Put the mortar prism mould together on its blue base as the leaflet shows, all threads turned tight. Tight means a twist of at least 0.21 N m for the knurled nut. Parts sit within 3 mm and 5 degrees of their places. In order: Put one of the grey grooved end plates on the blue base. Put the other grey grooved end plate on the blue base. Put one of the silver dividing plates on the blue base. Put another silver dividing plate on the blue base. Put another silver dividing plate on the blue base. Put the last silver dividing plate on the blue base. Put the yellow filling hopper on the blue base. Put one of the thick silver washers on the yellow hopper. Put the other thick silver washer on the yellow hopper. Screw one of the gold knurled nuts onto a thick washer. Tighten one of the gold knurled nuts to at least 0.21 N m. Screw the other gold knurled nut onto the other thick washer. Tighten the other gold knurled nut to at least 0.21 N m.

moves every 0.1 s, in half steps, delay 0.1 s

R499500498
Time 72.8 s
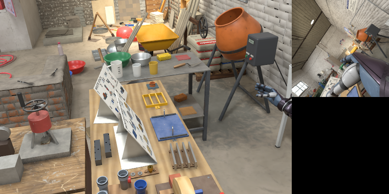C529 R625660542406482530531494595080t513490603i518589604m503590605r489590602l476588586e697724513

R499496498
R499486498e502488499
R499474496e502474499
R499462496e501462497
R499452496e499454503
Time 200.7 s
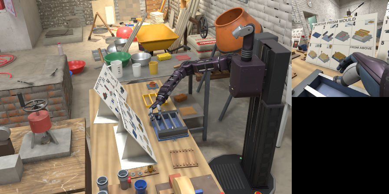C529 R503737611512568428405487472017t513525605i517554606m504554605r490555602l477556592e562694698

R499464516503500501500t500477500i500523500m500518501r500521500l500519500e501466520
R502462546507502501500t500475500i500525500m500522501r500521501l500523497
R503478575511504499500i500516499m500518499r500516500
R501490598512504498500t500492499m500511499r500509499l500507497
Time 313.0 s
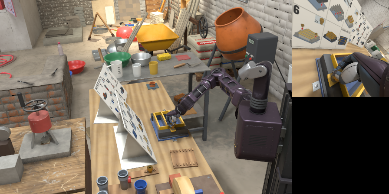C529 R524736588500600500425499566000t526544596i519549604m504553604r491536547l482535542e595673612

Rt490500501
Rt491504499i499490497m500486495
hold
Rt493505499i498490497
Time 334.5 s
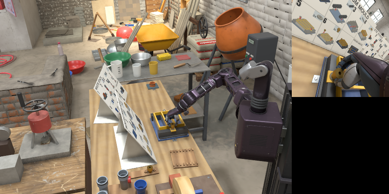C529 R526736588500600500404500529021t508521604i521555605m505556605r492533549l482533545e606674614

R501498499500530500500
R500498497500530500500t511527490i498488496r499501499l500501499
R500498497500530500500
R500498497501530499500t514527490
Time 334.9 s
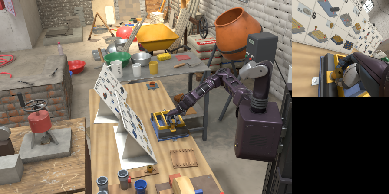C529 R526736589500600500412500547020t506522604i521555605m504555605r492535548l482534543e603674613

R500498497500526500500
R500498500500520500500t515527490i496487496r500501499
R500500500500514500500
R500500500501512499500
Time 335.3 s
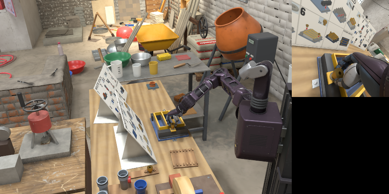C529 R526736588500600500420500560020t507522604i521554605m505556605r491536547l482535543e599674613

R501500501501512499500t515528489
R501500501500512500500
R501500501500510500500
Rt516528489
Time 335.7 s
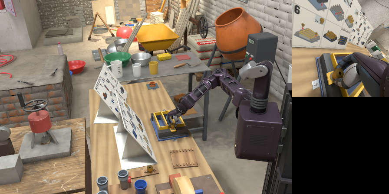C529 R526736588500600500424500565021t508521604i521554605m505556605r491536547l482535543e597674612

hold
hold
Ri497485495m500490496
Rt510522493i498489496m500493497
Rt504508498i499496499m500498499
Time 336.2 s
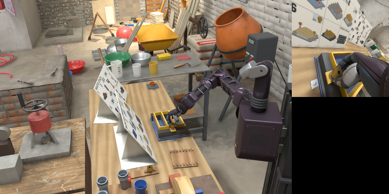C529 R526736589500600500425500567021t511521604i520556605m504553604r491536547l482535543e597674612

Rt500499500i500501500m500501500
Rt500497500i500503500m500503500
Rt501495500i500505500m500504500
Rt502496500i500506500m501507500r500500503l500500502
R500498497t502497500i500503500m501507500r500499503l500499503
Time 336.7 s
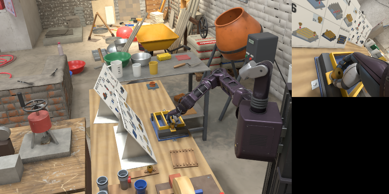C529 R526736589500600500426500567028t510517604i520559605m504557605r491536547l482535543e596674612

Rt502500500m501504501r500498506l500498505
Rt501501500r500499503l500499503
Rr500500503l500500503
Rm500499500r500500502
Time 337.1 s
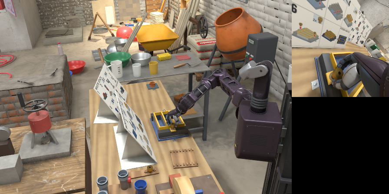C529 R526736589500600500426500567034t513516604i520562605m505563605r492534552l482533547e596674612

Rr500499502
Rr500500502l501500501
hold
R500500497500496500500r500500501
R500500497501488501500l500499501e510494502
R500500497500464500500
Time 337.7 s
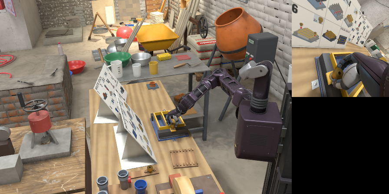C529 R526736589500600500424500565033t513516604i520562605m505562605r492534555l482533550e597674612

R500498497500432500500
R503500497500410500500
R503498497500402500500
R500498497500402500500
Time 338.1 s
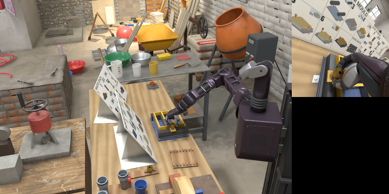C529 R526736588501600500403500523033t513516604i520562605m505562605r492534556l482532550e605674614

R497498497499410501500
R499498499500418503500
R499498499500446503500
R500498497499474501500
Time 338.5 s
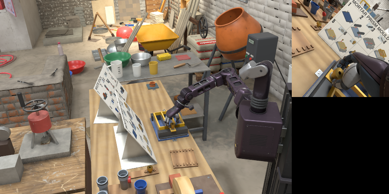C529 R526736589500600500406500465033t513516604i520562605m505562605r492534556l482532550e609674614

hold
R500500497
R500500497
hold
Rt500504500i499495500m500495500
hold
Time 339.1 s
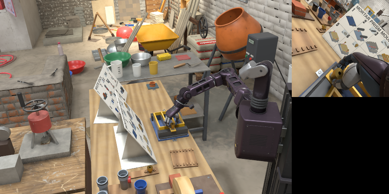C529 R526736588500600499409499459033t513516604i520562605m505562605r492534556l482532550e609674614

Rt500504500i500495500m500495500
Rt500499500i500495500m500495500
Ri500495500m500495500
Rt501510498i499496499m500496498r500500499l500500499
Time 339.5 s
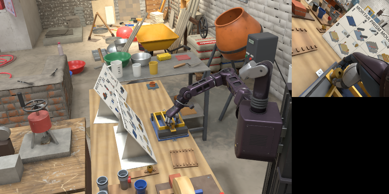C529 R526736588500600499409499459026t512517604i520556606m505556606r492534556l482532550e608674614

Rt502523494i499491497m500492496r500500497l501500498
Rt503533488i498487495m499487494
Ri498486495m499487494r500500497l501500498
Rt504531488i498484494m499485493l501500498
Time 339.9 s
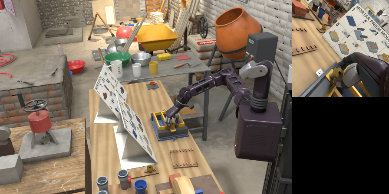C529 R526736588500600499409499459022t512520604i520556605m505555605r492534553l482532549e609674614

Rr500500498l501500498
Rr500500498l500500498
hold
Ri497485495r500500498l500500498
R499498499501506501500
R499498499501516501500
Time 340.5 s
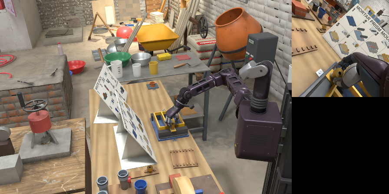C529 R526736588500600499409500459022t512521604i520555605m504555605r492533550l482533545e609674614

R499498499500526500500t505531488m501486494r500501499l500501499
R499498499500530500500
R499498499500530500500
R499498499500530500500t508531488r500501499l500501499
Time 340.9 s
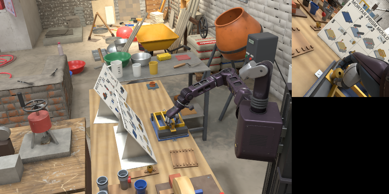C529 R526736588500600500404499473022t509521604i520555605m506555605r492534549l482533544e609675614

R499498499500530500500
R500498500500530500500t512531488m497484493
R499500501501530499500
R499500501501530499500t512531487m498483492r499501499l500501500
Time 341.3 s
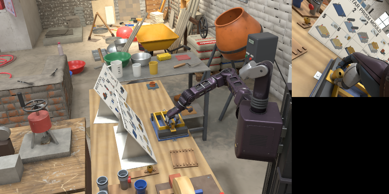C529 R526736588499600500400499493021t508521604i520553605m506556606r492535548l482534543e610675614

R500498500500528500500
R499498501500520500500
R500500500500514500500
R500500500501512499500t513531487m500485493e493494498
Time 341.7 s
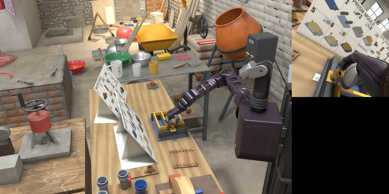C529 R526736588499600500400499510021t508521604i521553605m505555605r491536547l482535543e608675614

R500500500501512499500
R499498501500512500500
R500498500500510500500t515531487m499484493
hold
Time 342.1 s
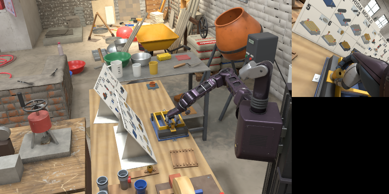C529 R526736588499600500401499517021t508521604i521553605m506556605r491536547l482535543e607674614

hold
R500500497500500500500t516532486
hold
hold
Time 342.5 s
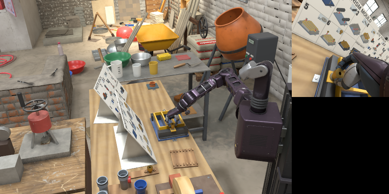C529 R526736588499600500402499518021t508521604i521553605m506556605r491536547l482535543e607675614

Rt517532486i497486494m498483492
hold
Rt513527490i497488496m499486494
Rt500510498i499496499m501495498
